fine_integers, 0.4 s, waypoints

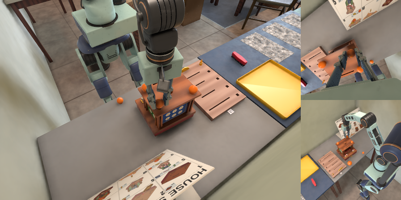R 556 -35 199, 0 0 -100, -25 -97 0, 30. Base. Camera 804 -210 629, -50 29 -81, 54 84 -4
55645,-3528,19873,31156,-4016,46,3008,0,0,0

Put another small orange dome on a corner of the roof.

55630,-3675,19472,31153,-4010,55,0,1,1,0
